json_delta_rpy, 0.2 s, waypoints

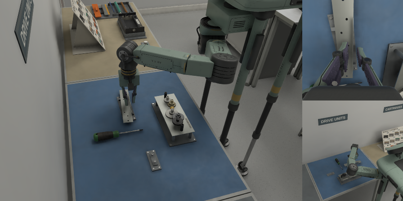R 656 123 48, 0 0 -100, -99 11 0, 20. Base. Camera 831 999 814, -23 -72 -66, -96 28 2

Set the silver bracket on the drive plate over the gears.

{"arm": {"position": {"x": 0.0, "y": 0.7, "z": -7.1}, "rotation": {"roll": 0.0, "pitch": -0.3, "yaw": 0.0}}, "base": {"forward": -0.1, "left": 0.1, "turn_left": 0.0}}
